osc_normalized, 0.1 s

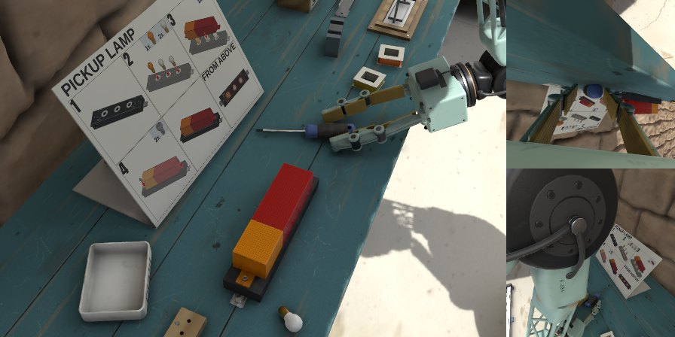R 808 242 25, 79 50 -34, -53 85 0, 68. Camera 623 1045 801, 28 -60 -75, -90 -43 0

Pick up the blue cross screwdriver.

[-0.003, -0.003, 0.001, 0.003, -0.004, 0.015, 0.69]
